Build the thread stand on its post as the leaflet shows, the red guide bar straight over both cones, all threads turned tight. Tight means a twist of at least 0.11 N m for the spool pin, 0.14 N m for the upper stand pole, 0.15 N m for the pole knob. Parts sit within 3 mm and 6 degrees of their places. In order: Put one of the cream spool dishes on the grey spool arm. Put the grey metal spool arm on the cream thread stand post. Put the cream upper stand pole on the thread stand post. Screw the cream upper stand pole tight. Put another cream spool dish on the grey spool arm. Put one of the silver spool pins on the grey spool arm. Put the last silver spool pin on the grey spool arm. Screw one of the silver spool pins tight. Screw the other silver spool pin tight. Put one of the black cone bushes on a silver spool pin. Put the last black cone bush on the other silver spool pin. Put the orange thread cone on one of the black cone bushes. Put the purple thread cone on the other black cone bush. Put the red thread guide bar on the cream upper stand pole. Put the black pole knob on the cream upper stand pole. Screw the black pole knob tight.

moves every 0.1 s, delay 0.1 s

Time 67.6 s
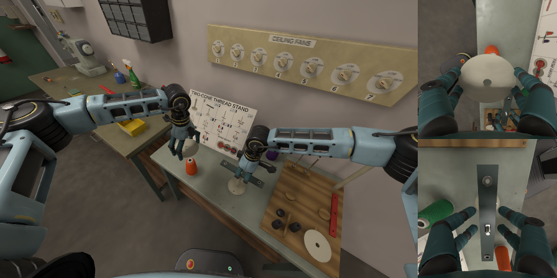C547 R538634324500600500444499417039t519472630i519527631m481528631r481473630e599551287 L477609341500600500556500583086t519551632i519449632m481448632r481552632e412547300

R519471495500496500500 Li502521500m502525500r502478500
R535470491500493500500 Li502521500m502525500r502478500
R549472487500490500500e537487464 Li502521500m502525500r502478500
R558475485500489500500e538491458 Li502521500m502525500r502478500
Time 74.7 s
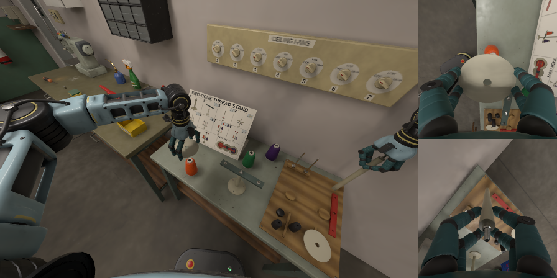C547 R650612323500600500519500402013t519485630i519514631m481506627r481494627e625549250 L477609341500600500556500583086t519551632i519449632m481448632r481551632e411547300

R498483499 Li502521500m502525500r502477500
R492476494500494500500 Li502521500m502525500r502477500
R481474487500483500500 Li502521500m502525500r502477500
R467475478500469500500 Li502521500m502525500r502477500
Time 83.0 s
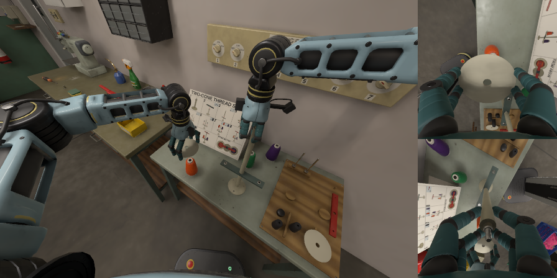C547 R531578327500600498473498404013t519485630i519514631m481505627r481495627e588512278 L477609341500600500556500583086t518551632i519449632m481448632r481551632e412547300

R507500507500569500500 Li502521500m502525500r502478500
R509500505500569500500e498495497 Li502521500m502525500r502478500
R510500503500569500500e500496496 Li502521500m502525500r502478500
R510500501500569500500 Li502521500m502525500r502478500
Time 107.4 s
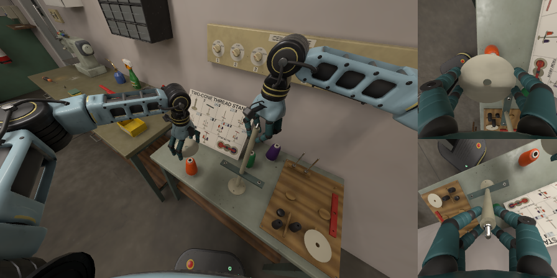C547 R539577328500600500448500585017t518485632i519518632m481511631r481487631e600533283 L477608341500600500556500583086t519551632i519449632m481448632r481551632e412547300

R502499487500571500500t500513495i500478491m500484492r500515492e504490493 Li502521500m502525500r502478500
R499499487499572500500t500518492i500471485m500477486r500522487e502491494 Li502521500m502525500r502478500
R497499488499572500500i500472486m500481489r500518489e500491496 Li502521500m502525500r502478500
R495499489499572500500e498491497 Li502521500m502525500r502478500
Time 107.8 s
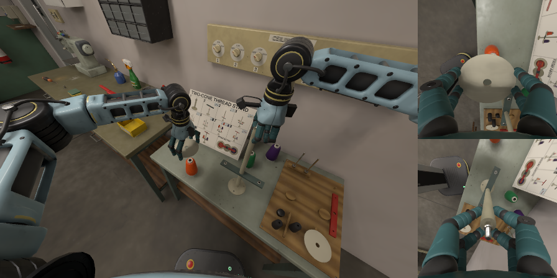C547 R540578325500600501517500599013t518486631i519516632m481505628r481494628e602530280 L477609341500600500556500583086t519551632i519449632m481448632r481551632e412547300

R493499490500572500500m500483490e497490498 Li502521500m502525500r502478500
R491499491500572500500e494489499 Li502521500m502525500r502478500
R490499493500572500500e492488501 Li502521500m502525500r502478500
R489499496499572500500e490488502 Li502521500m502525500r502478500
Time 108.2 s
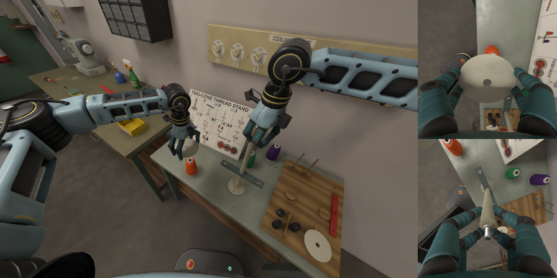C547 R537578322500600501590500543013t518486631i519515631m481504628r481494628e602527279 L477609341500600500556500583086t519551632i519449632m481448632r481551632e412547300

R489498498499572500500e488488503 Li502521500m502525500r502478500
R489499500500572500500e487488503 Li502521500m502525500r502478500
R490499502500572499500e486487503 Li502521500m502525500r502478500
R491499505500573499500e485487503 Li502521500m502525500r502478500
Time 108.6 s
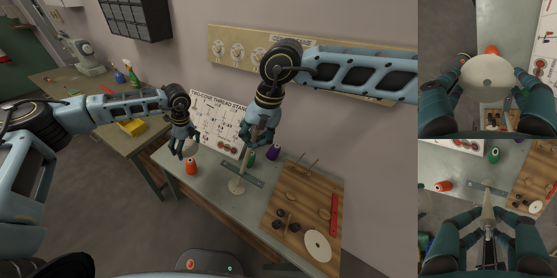C547 R533578321500600500592500460013t518486631i519515631m481504628r481494628e598522279 L477609341500600500556500583086t519551632i519449632m481448632r481551632e412547300

R493499507500573500500e485487502 Li502521500m502525500r502478500
R494499508500572500500 Li502521500m502525500r502478500
R497499508500572500500 Li502521500m502525500r502478500
R499499509500572500500 Li502521500m502525500r502478500
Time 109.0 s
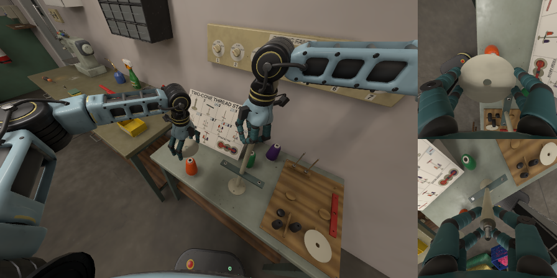C547 R531578324500600500530500405013t518486631i519515631m481504628r481494628e593518279 L477609341500600500556500583086t519551632i519449632m481448632r481551632e412547300

R501499509500573500500 Li502521500m502525500r502478500
R504499509500573499500e488488498 Li502521500m502525500r502478500
R505499508500572499500e489487496 Li502521500m502525500r502478500
R507498506500572499500e490486495 Li502521500m502525500r502478500
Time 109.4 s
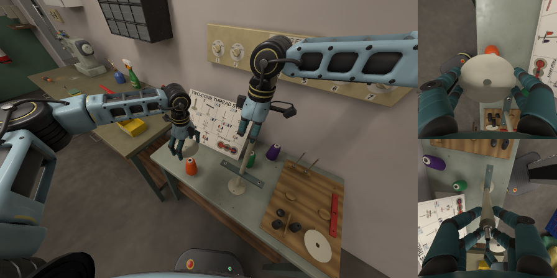C547 R531578328500600500447500415013t518486631i519515631m481504628r481494628e590514279 L477609341500600500556500583086t519551632i519449632m481448632r481551632e412547299

R509498504500572500500e493487494 Li502521500m502525500r502478500
R510499502500572500500e494487492 Li502521500m502525500r502478500
R511499500500572500500 Li502521500m502525500r502478500
R511498498500572500500 Li502521500m502525500r502478500
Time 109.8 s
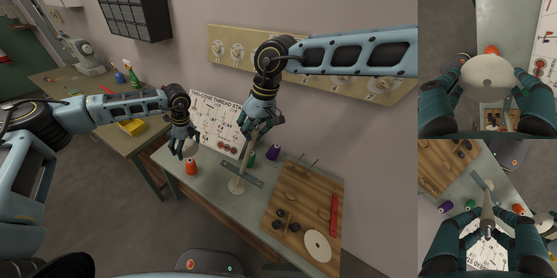C547 R534578330500600500401500484013t518486631i519515631m481504628r481494628e587509276 L477609341500600500556500583086t519551632i519449632m481448632r481551632e412547299

R509498496500564500500 Li502521500m502525500r502478500
R506498496500542500500 Li502521500m502525500r502478500
Li502521500m502525500r502478500
Li502521500m502525500r502478500
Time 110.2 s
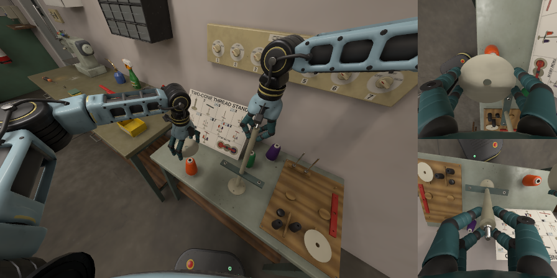C547 R538578330500600500412500548013t518486631i519515631m481504628r481494628e586505273 L477608341500600500556500583086t519551632i519449632m481448632r481551632e412547300

Li502521500m502525500r502478500
Li502521500m502525500r502478500
Li502521500m502525500r502478500
Li502521500m502525500r502478500
Li502521500m502525500r502478500
R499497498 Li502521500m502525500r502478500
Li502521500m502525500r502478500
Li502521500m502525500r502478500
Li502521500m502525500r502478500
Li502521500m502525500r502478500
Li502521500m502525500r502478500
Rt501515494i499477489m500485492r500515492 Li502521500m502525500r502478500
R499498498500499500500t500506498i500490496m500494497r500506497 Li502521500m502525500r502478500
R499498498500496500500t500499500i500501500m500501500r500499500 Li502521500m502525500r502478500
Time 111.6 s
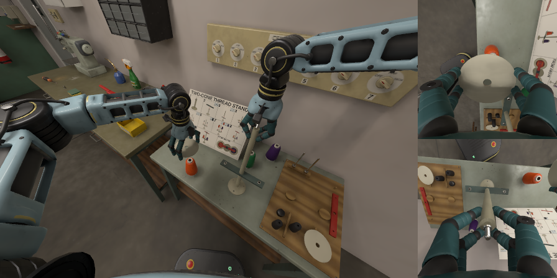C547 R538578330500600500413500550013t518486631i519515631m481504628r481494628e586505272 L477608341500600500556500583086t519551632i519449632m481448632r481551632e412547300

R497498499500488500500t500497500i500503500m500503500r500497500 Li502521500m502525500r502478500
R496498500500477500500t500495500i500504500m500505500r500496500 Li502521500m502525500r502478500
R493499500500460500500t500493499i500506499m500511501r500491501 Li502521500m502525500r502478500
R492500500500445500500t500493500m500512502r500490502 Li502521500m502525500r502478500
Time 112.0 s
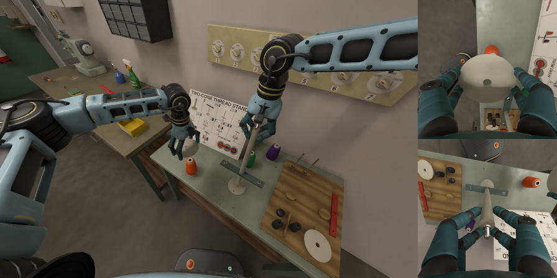C547 R537577330500600500408500539019t518482631i519517632m481507629r481491628e587505273 L477608341500600500556500583086t519551632i519449632m481448632r481551632e412547300

R490500499500435500500t501498500i500503500m500511502r500490502 Li502521500m502525500r502478500
R490500497500431500500i500501500e502513511 Li502521500m502525500r502478500
R490500495500430500500m500504501r500496501e502512509 Li502521500m502525500r502478500
R491500492500430500500t500501500e503512508 Li502521500m502525500r502478500
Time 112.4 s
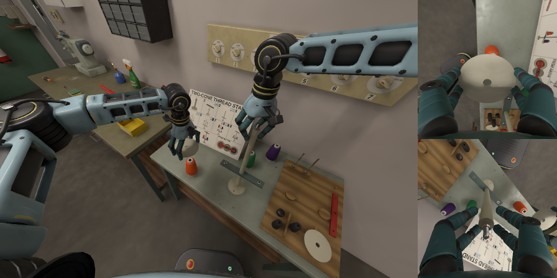C547 R534577330500600500405500470029t519477631i519522631m481519630r481481630e588510277 L477609341500600500556500583086t519551632i519449632m481448632r481551632e412547300

R492500490500430500500e506513507 Li502521500m502525500r502478500
R495499490500430500500m500501500e508512505 Li502521500m502525500r502478500
R497500489500430500500e509512504 Li502521500m502525500r502478500
R499500488500430501500r500499500e510512503 Li502521500m502525500r502478500
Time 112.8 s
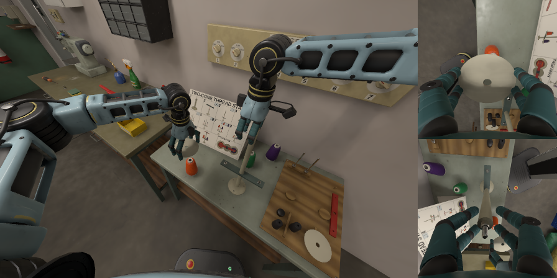C547 R531577327501600500458500409028t519478631i519522631m481521631r481479631e590514279 L477608341500600500556500583086t519551632i519449632m481448632r481551632e412547300

R501500488500430501500 Li502521500m502525500r502478500
R503500488500430500500 Li502521500m502525500r502478500
R505499489501430500500 Li502521500m502525500r502478500
R507499490501430500500 Li502521500m502525500r502478500
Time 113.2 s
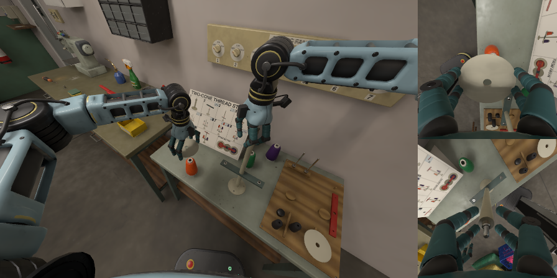C547 R531578324501600500539500408028t519478631i519522631m481521631r481478631e593518280 L477609341500600500556500583086t519551632i519449632m481448632r481551632e412547300

R509500492500430501500e513513498 Li502521500m502525500r502478500
R511500494500430500500e512512498 Li502521500m502525500r502478500
R511500496500430500500e511513499 Li502521500m502525500r502478500
R511499498500430500500e510513500 Li502521500m502525500r502478500
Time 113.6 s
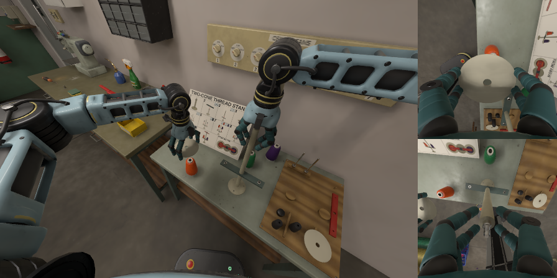C547 R534577321500600501594500467028t519478631i519522631m481521631r481478631e598522279 L477608341500600500556500583086t519551632i519449632m481448632r481551632e412547300

R511500500500430500500e508512500 Li502521501m502525501r502478501
R511499503500429500500 Li502521501m502525501r502478501
R510500505500429500500 Li502521500m502525500r502478500
R508499507500429500500 Li502521500m502525500r502478500
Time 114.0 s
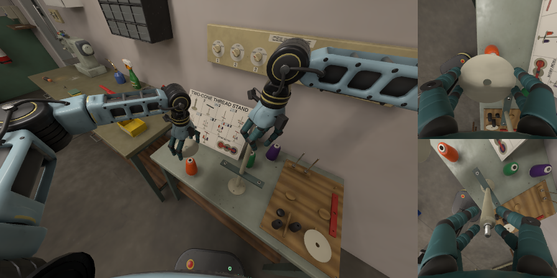C547 R537578322500600501588500548028t519478631i519522631m481521631r481478631e601527279 L477609341500600500556500583086t519551632i519449632m481448632r481551632e412547300

R506500508500430500500e500510505 Li502521500m502525500r502478500
R504500509500430501500e498508505 Li502521500m502525500r502478500
R501500510500430501500e496507506 Li502521500m502525500r502478500
R499499510501431501500 Li502521500m502525500r502478500
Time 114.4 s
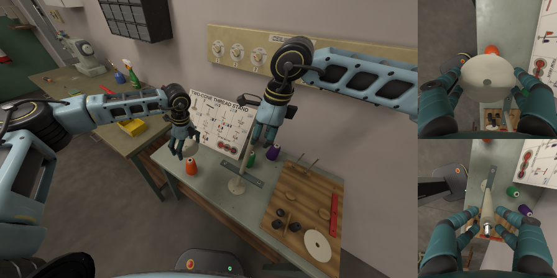C547 R540578325500600500524500597028t519478631i519522631m481521631r481478631e602530280 L477609341500600500556500583086t519551632i519449632m481448632r481551632e412547300

R499499507501448500500 Li502521500m502525500r502478500
Li502521500m502525500r502478500
R500500500500489500500 Li502521500m502525500r502478500
Li502521500m502525500r502478500
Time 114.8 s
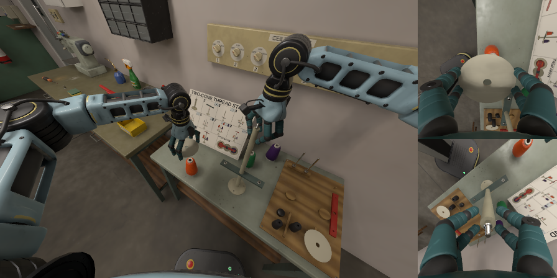C547 R540577328499600500460500592028t519478631i519522631m481521631r481478631e601532282 L477608341500600500556500583086t519551632i519449632m481448632r481551632e412547300

Li502521500m502525500r502478500
Li502521500m502525500r502478500
Rt500505500i500495500m500496500r500505500 Li502521500m502525500r502478500
Li502521500m502525500r502478500
Ri500495500m500496500 Li502521500m502525500r502478500
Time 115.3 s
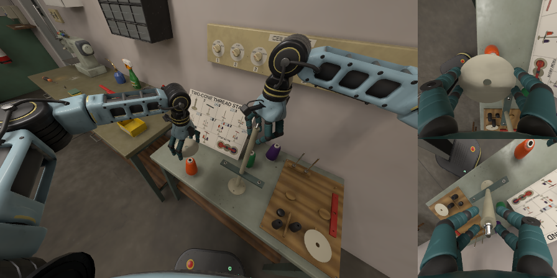C547 R540577328499600499458500591026t519479631i519521631m481521631r481479631e601532282 L477608341500600500556500583086t519551632i519449632m481448632r481551632e412547300

Rt500505500i500495500m500496500r500504500 Li502521500m502525500r502478500
Rt500505500i500499500m500496500r500504500 Li502521500m502525500r502478500
Rm500496500r500504500 Li502521500m502525500r502478500
Rt500499500m500496500r500504500 Li502521500m502525500r502478500
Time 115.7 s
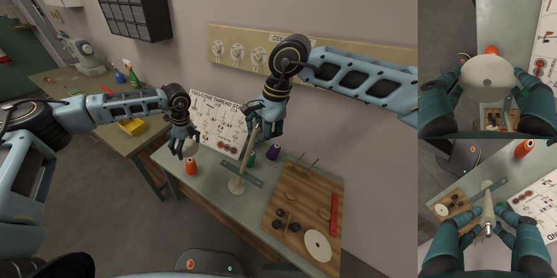C547 R540577328499600499458500591017t519485631i519518632m481516631r481484631e601532282 L477608341500600500556500583086t519551632i519449632m481448632r481551632e412547300

Rm500496500r500504500 Li502521500m502525500r502478500
Rt500501499i500498499m500498500r500502500 Li502521500m502525500r502478500
Rt500510496i500485494m500489495r500511495 Li502521500m502525500r502478500
Rt500520492i500472487m500476487r500524487 Li502521500m502525500r502478500
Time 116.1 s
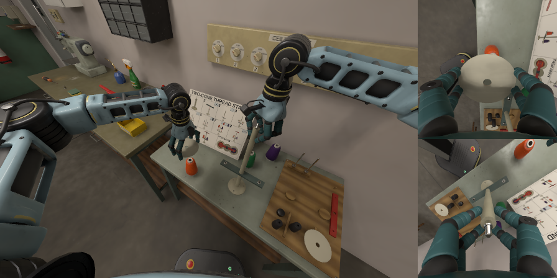C547 R540577328499600499458500591018t519484631i519518632m481512631r481488631e601532282 L477608341500600500556500583086t519551632i519449632m481448632r481551632e412547300

Rt500526486i500462476m500467477r500533477 Li502521500m502525500r502478500
R500499498500508500500i500463477m500473480r500527480 Li502521500m502525500r502478500
R501499495500527500500m500473481r500527481 Li502521500m502525500r502478500
R501499492500546499500i500463477 Li502521500m502525500r502478500
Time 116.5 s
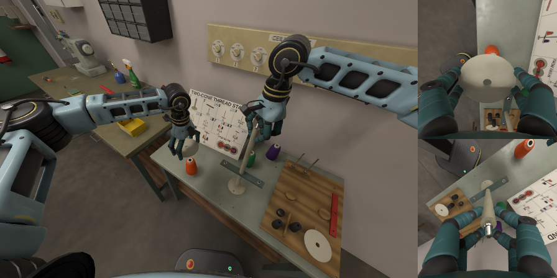C547 R540577328499600499460500592012t519488630i519516631m481505628r481495628e601532282 L477608341500600500556500583086t519551632i519449632m481448632r481551632e412547300

R500499490500557499500e503492495 Li502521500m502525500r502478500
R499499489500561499500e502489494 Li502521500m502525500r502478500
R497499489500562500500 Li502521500m502525500r502478500
R496499490500563500500 Li502521500m502525500r502478500
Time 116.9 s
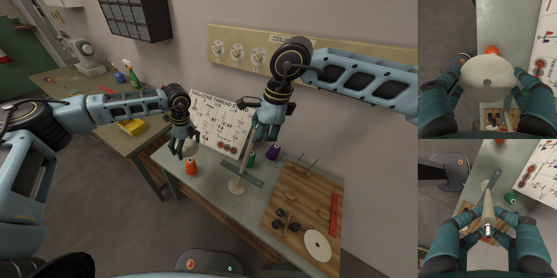C547 R540578325500600500517500598012t519488630i519516631m481505628r481495628e602531280 L477609341500600500556500583086t519551632i519449632m481448632r481551632e412547300

R494499491500563500500 Li502521500m502525500r502478500
R494499492500559500500 Li502521500m502525500r502478500
R494499494500552500500 Li502521500m502525500r502478500
R495499495500544500500e495491500 Li502521500m502525500r502478500
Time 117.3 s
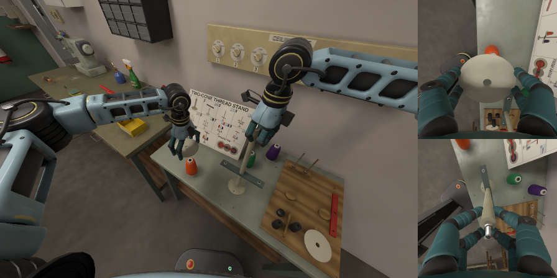C547 R538578322500600501579500561012t519487630i519516631m481505628r481495628e602528279 L477609341500600500556500583086t519551632i519449632m481448632r481551632e412547300

R495499496499540500500e494491500 Li502521500m502525500r502478500
R495499497500538500500e494491500 Li502521500m502525500r502478500
R495499497500537500500 Li502521500m502525500r502478500
R495499498500537500500 Li502521500m502525500r502478500
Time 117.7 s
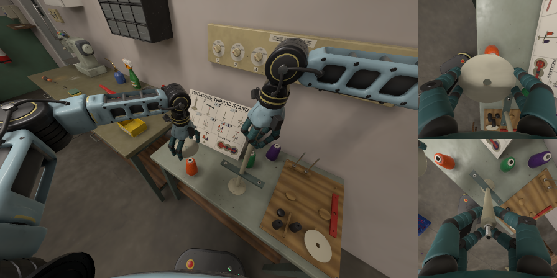C547 R536578321500600500598500521012t519487630i519516631m481505628r481495628e600525279 L477609341500600500556500583086t519551632i519449632m481448632r481551632e412547300

R495499498500537500500 Li502521500m502525500r502478500
R495499499500537500500 Li502521500m502525500r502478500
R495499499500537500500 Li502521500m502525500r502478500
R496499500500537500500 Li502521500m502525500r502478500
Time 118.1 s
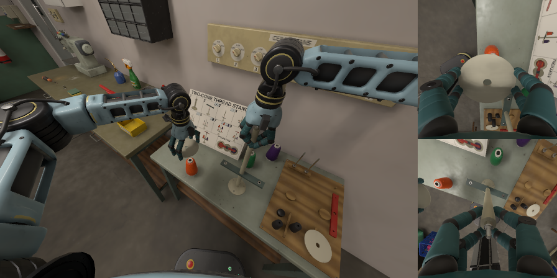C547 R534578321500600501596500472012t519487630i519516631m481505628r481495628e599523279 L477609341500600500556500583086t519551632i519449632m481448632r481551632e412547299

R496499500500538500500e492491501 Li502521500m502525500r502478500
R496499501500538500500 Li502521500m502525500r502478500
R496498501500538500500 Li502521500m502525500r502478500
R497498501500537500500 Li502521500m502525500r502478500
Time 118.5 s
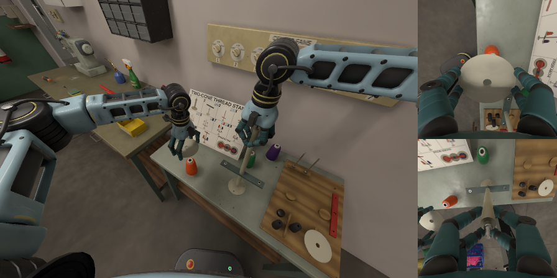C547 R532578322500600500575500433012t519487630i519515631m481505628r481495628e596520279 L477609340500600500556500583086t519551632i519449632m481448632r481551632e412547299

R497498502500537500500 Li502521500m502525500r502478500
R497499502500537500500 Li502521500m502525500r502478500
R498499502500537499500 Li502521500m502525500r502478500
R498499503500537499500e491492500 Li502521500m502525500r502478500
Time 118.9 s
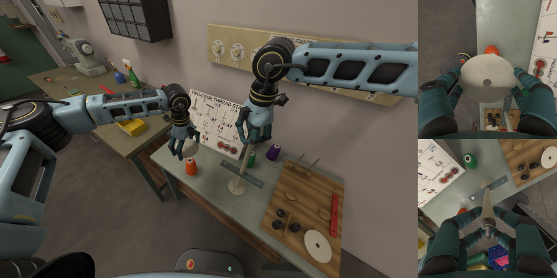C547 R531578324500600500539500408012t519487630i519515631m481505628r481495628e594519279 L477609340500600500556500583086t519551632i519449632m481448632r481551632e412547299

R499498503500538500500 Li502521500m502525500r502478500
R499498502500535500500 Li502521500m502525500r502478500
R500498501500527500500 Li502521500m502525500r502478500
R500498500499519500500 Li502521500m502525500r502478500
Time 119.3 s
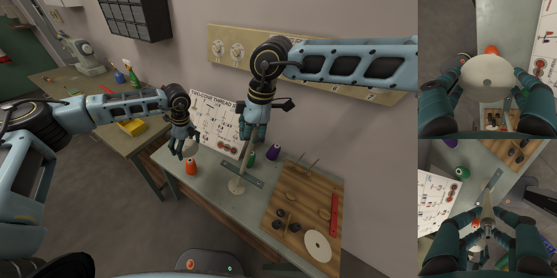C547 R531578326500600500496500400012t518487630i519515631m481505628r481495628e591516279 L477609340500600500556500583086t519551632i519449632m481448632r481551632e412547299

R500498499500514500500 Li502521500m502525500r502478500
R500499498500499500500 Li502521500m502525500r502478500
R499499497 Li502521500m502525500r502478500
Li502521500m502525500r502478500
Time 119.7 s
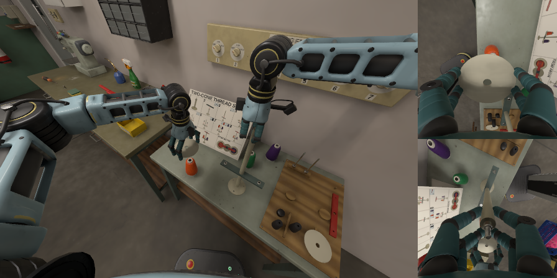C547 R531578327500600500479500402012t518487630i519515631m481505628r481495628e591515279 L477609340500600500556500583086t519551632i519449632m481448632r481551632e412547299

Li502521500m502525500r502478500
Li502521500m502525500r502478500
R500499498500500500500 Li502521500m502525500r502478500
R500499498500502500500 Li502521500m502525500r502478500
R500499498500505500500 Li502521500m502525500r502478500
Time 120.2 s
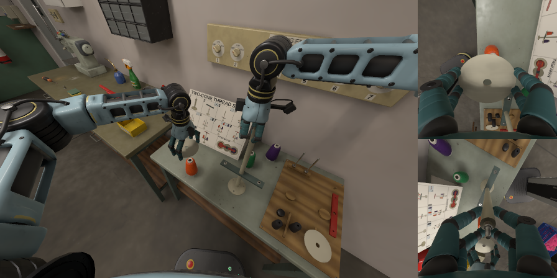C547 R531578327500600500484500401012t518487630i519515631m481505628r481495628e591516279 L477609341500600500556500583086t519551632i519449632m481448632r481551632e412547299

R500499499500507500500 Li502521500m502525500r502478500
R500499499500509500500 Li502521500m502525500r502478500
R500499499500509500500 Li502521500m502525500r502478500
R500499499500509500500 Li502521500m502525500r502478500
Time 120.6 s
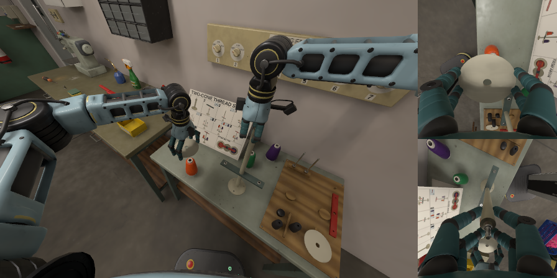C547 R531578327500600500477500403012t518487630i519515631m481505628r481495628e591515279 L477609341500600500556500583086t519551632i519449632m481448632r481551632e412547300

R500499499500509500500 Li502521500m502525500r502478500
R500499499500510500500 Li502521500m502525500r502478500
R500499499500508500500 Li502521500m502525500r502478500
R500499499500506500500 Li502521500m502525500r502478500
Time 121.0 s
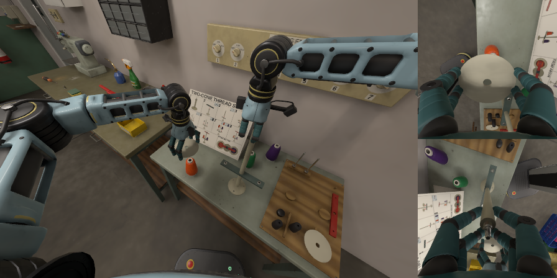C547 R531578327500600500466500406012t518487630i519515631m481505628r481495628e591515279 L477609341500600500556500583086t519551632i519449632m481448632r481551632e412547300

R499499498500504500500 Li502521500m502525500r502478500
R499499498500504500500 Li502521500m502525500r502478500
R499499499500504500500 Li502521500m502525500r502478500
Li502521500m502525500r502478500
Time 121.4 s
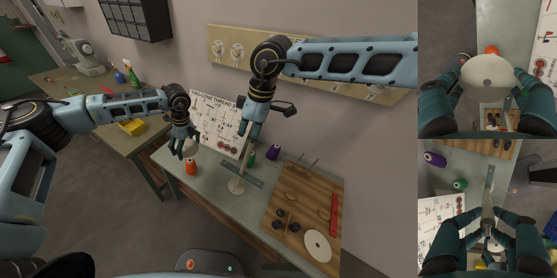C547 R531578328500600500461500408012t518487630i519515631m481505628r481495628e590515279 L477609341500600500556500583086t519551632i519449632m481448632r481551632e412547300

R499499498500503500500 Li502521500m502525500r502478500
Li502521500m502525500r502478500
Li502521500m502525500r502478500
R499499498500500500500 Li502521500m502525500r502478500
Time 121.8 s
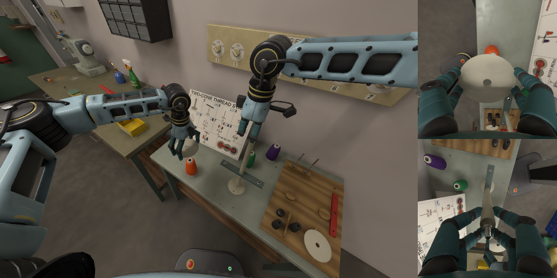C547 R531578328500600500458500409012t518487630i519515631m481505628r481495628e590515279 L477609341500600500556500583086t519551632i519449632m481448632r481551632e412547300

Li502521500m502525500r502478500
Li502521500m502525500r502478500
Ri499465478 Li502521500m502525500r502478500
Li502521500m502525500r502478500
Rt501522489i499469482m500477485r500523485 Li502521500m502525500r502478500
R499500498t500510496i499486494m500490494r500510494 Li502521500m502525500r502478500
Rt500499500i500501500m500501500r500499500 Li502521500m502525500r502478500
Rt500497500i500503500m500503500r500497500 Li502521500m502525500r502478500
R499499498t500496500i500505500m500504500r500496500 Li502521500m502525500r502478500
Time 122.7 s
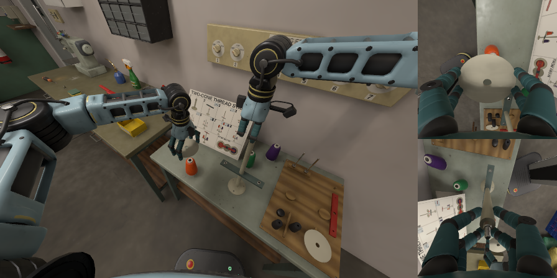C547 R531578328500600501458501409015t518485631i519516631m481507628r481494628e590515279 L477609341500600500556500583086t519551632i519449632m481448632r481551632e412547300

R500498499t501486500i500515500m500517502r500483502 Li502521500m502525500r502478500
Rt501471499i500525500m500530503r500470503 Li502521500m502525500r502478500
R501492499t501463499i500534500m500540503r500459503 Li502521500m502525500r502478500
R500483499t500468500i500533500m500540501r500460501 Li502521500m502525500r502478500
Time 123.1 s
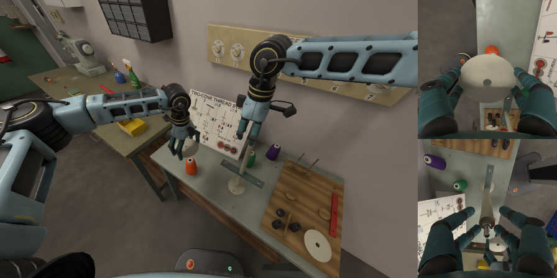C547 R531577328500600500458500409051t518465631i519532631m481525631r481475631e590515280 L477609341500600500556500583086t519551632i519449632m481448632r481551632e412547300

R500470498i500523500 Li502521500m502525500r502478500
R501460498r500484499 Li502521500m502525500r502478500
R509469494500501500500m500507499 Li502521500m502525500r502478500
R520488489500503500500 Li502521500m502525500r502478500
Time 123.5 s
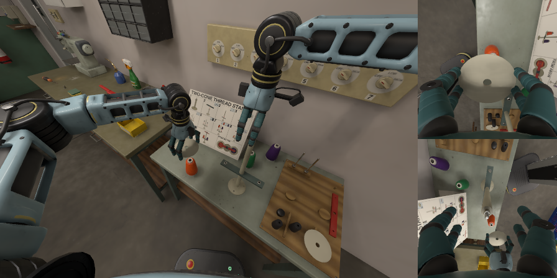C547 R531567328500600501457501409104t518440631i519559632m481558631r481442631e590512278 L477609341500600500556500583086t519551632i519449632m481448632r481551632e412547300

R532513484500505501500 Li502521500m502525500r502478500
R540530480500507501500 Li502521500m502525500r502478500
R545540478500507501500 Li502521500m502525500r502478500
R546543476500508501500e540521474 Li502521500m502525500r502478500
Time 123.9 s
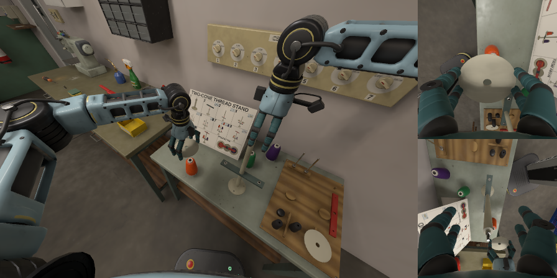C547 R542572323499600501452501412105t518439631i519560631m481559631r481440631e598514273 L477609341500600500556500583086t519551632i519449632m481448632r481551632e412547300

R546544476500508501500e538523472 Li502521500m502525500r502478500
R545544476500508501500e537530471 Li502521500m502525500r502478500
R544544476500507501500e538541470 Li502521500m502525500r502478500
R544544476500507501500e536549468 Li502521500m502525500r502478500
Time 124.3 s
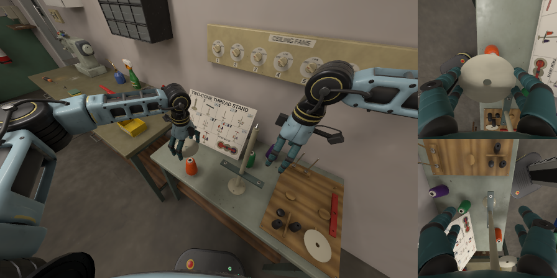C547 R558587316497600502444500417105t518439631i519560631m481560631r481440631e613522263 L477609341500600500556500583086t519551632i519449632m481448632r481551632e412547300

R544544474500508501500 Li502521500m502525500r502478500
R542544472500508501500 Li502521500m502525500r502478500
R539544468500508500500 Li502521500m502525500r502478500
R535544465500507500500 Li502521500m502525500r502478500
